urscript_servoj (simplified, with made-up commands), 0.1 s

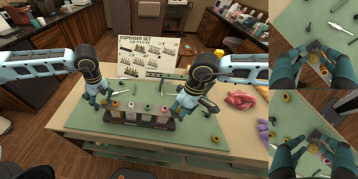R joints 129 43 -124 122 -66 76 114, 375 -160 154, -7 -5 -100, -67 74 1, 39, tips 19 -28 131, 19 27 131, -19 28 131, -19 -28 131. L joints 112 57 -106 125 -83 88 28, 399 202 156, 6 6 -100, 79 -61 1, 39, tips 19 28 131, 19 -27 131, -19 -28 131, -19 28 131. Torso joints 697. Base. Camera 132 11 546, 66 9 -74, 13 -99 0
right: servoj([2.2568, 0.7568, -2.1727, 2.1309, -1.1548, 1.3254, 1.9921])
right: rq_move(167)
right: set_thumb([0.019, -0.028, 0.131])
right: set_index([0.019, 0.027, 0.131])
right: set_middle([-0.019, 0.028, 0.131])
right: set_ring([-0.019, -0.028, 0.131])
left: servoj([1.9515, 1.0026, -1.8424, 2.1741, -1.4539, 1.5323, 0.4837])
left: rq_move(166)
left: set_thumb([0.019, 0.028, 0.131])
left: set_index([0.019, -0.027, 0.131])
left: set_middle([-0.019, -0.028, 0.131])
left: set_ring([-0.019, 0.028, 0.131])
set_torso([0.697])
set_base([0.000, 0.000, 0.0000])

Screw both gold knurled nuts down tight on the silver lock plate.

right: servoj([2.2099, 0.7759, -2.1196, 2.1267, -1.2256, 1.3737, 1.4499])
right: rq_move(166)
right: set_index([0.019, 0.028, 0.131])
right: set_ring([-0.019, -0.029, 0.131])
left: servoj([1.9827, 0.9944, -1.8740, 2.1728, -1.4215, 1.5455, 0.8910])
left: rq_move(165)
left: set_thumb([0.019, 0.027, 0.131])
set_base([0.000, 0.000, -0.0001])
